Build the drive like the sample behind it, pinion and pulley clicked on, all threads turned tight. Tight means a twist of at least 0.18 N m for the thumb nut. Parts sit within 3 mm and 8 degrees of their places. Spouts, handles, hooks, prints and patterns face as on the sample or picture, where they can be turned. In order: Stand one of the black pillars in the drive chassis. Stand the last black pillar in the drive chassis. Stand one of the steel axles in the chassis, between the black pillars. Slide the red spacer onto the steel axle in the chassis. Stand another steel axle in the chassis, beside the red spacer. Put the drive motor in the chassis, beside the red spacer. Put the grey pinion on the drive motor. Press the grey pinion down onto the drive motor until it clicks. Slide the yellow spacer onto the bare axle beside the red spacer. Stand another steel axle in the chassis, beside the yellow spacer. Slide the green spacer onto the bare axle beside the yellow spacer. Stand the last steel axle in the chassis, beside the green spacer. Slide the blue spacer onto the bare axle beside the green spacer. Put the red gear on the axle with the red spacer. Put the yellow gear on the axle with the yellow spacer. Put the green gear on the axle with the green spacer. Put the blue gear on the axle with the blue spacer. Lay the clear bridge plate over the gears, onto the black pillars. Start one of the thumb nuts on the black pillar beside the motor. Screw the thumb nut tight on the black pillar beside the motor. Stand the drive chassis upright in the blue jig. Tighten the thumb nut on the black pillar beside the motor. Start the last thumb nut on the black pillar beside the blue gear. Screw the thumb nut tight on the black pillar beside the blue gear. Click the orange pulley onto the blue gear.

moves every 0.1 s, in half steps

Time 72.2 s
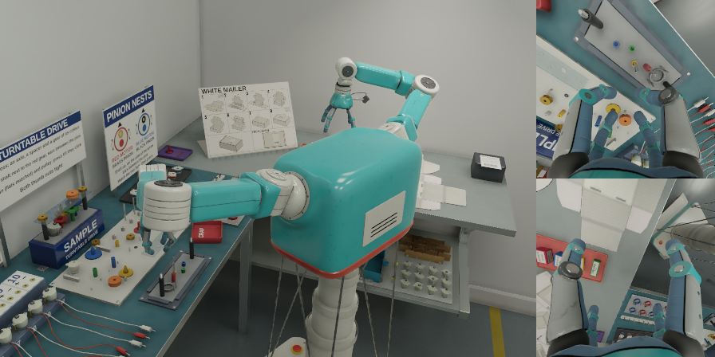C528 R571671689500600500429500430126t500427623i572500623m500572623r428500623e642634686 L429705537499600502593502464039t500526623i526500623m500474623r474500623e453632469

L427508499502452503500
L431510499502454503500
L432510500503454505500
L435508501503454505500
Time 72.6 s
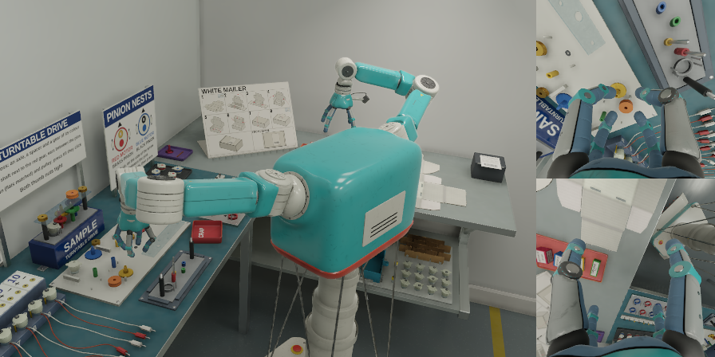C528 R571671689500600500429500430126t500427623i572500623m500572623r428500623e642634686 L414707537496600503600505498039t500526623i526500623m500474623r473500623e449632473

L437508500505452504500
L437508500505452504500
L437508500505454504500e478496532
L435508501505454504500
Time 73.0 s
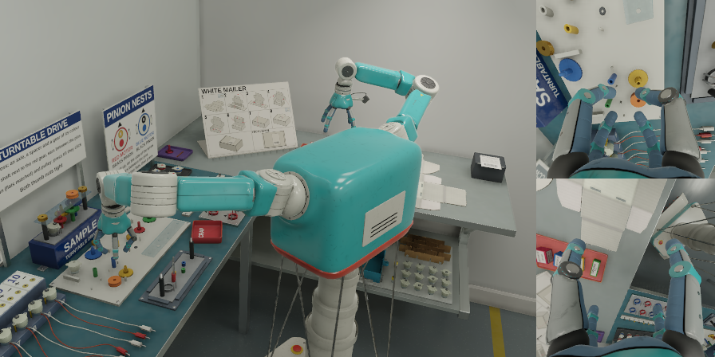C528 R571671689500600500429500430126t500427623i572500623m500572623r428500623e642634686 L400710538492600505594506532039t500526623i526500623m500474623r473500623e445632479

L432506500505452504500
L433510498506452501500
L430508500507454503500
L430508500507456503500
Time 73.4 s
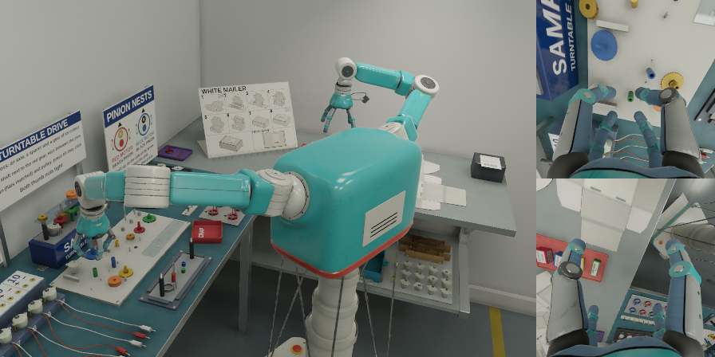C528 R571671689500600500429500430126t500427623i572500623m500572623r428500623e642634686 L385712538490599506577504563039t500526623i526500623m500474623r473500623e440632487

L431508502507458503500
L437510500507464503500
L447512500504472502500
L467510498501482502500
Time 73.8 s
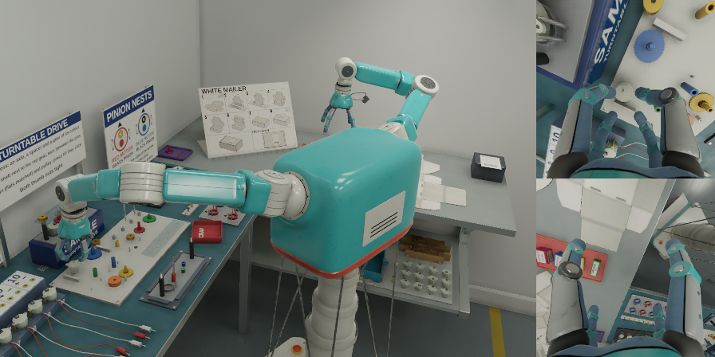C528 R571671689500600500429500430126t500427623i572500623m500572623r428500623e642634686 L372715539487599507559502580039t500526623i526500623m500474623r473500623e435635495

L484508499501490502500
L494504499
L497500499
hold
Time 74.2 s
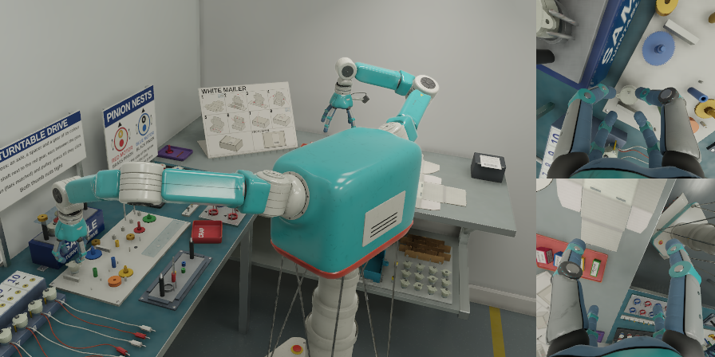C528 R571671689500600500429500430126t500427623i572500623m500572623r428500623e642634686 L371716539487599507557502582039t500526623i526500623m500474623r473500623e434636497

hold
L502498499
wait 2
L503508501
L504518499500498500500
L504526499
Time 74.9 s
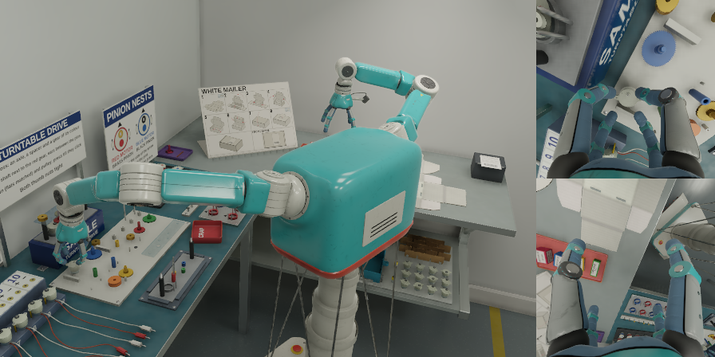C528 R571671689500600500429500430126t500427623i572500623m500572623r428500623e642634686 L371718539487599507557502582039t500526623i526500623m500474623r473500623e434637497

L503530501t500497500i495500500m500504500r504500500
L502526499t500496500i494500500m500505500r505500500
L502518499m500505500
L500508500t500496501i496500500m500505500r505500500
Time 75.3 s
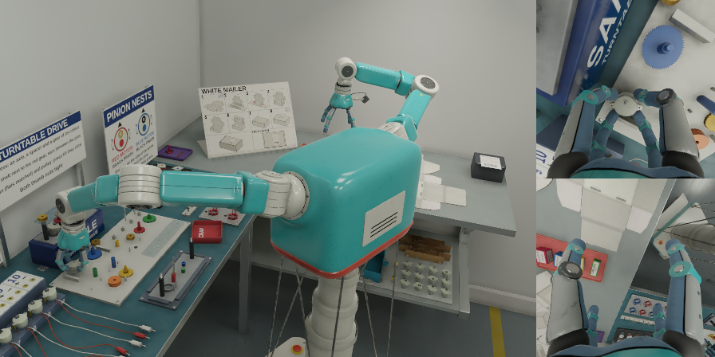C528 R571671689500600500429500430126t500427623i572500623m500572623r428500623e642634686 L371724539487599507556502582032t500523623i522500624m500477623r477500623e433639499

Lt500500501i498500499m500502499r501500499
Lt500496498i491500496m500508497r508500497
Lt500489494i482500491m500517492r517500492
Lt500484491i476500486m500523487r524500487
